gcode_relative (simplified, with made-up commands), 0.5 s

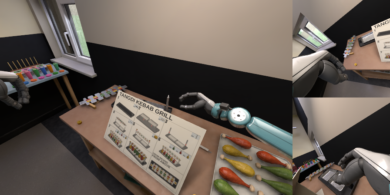R 577 -229 204, 27 90 -35, 96 -22 19, 32, tips 15 24 124, 21 70 125, 5 71 125. L 491 370 323, 0 0 -100, -100 0 0, 10, tips 15 -35 125, 21 -59 125, 4 -59 125. Base. Head -6 36. Camera 154 -9 562, 80 -8 -59, -10 -99 0

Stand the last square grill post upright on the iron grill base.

T1 G91 G1 X-19.2 Y-5.4 Z-9.5 A-11.1 B-7.2 C15.8 S23.5
T1 M100 (thumb) 0.5 6.1 -0.9
T1 M100 (index) 0.0 -6.2 -0.5
T1 M100 (middle) -0.5 -3.0 -0.4
T2 G91 G1 X0.0 Y0.0 Z0.0 A0.0 B0.0 C0.0 S9.9
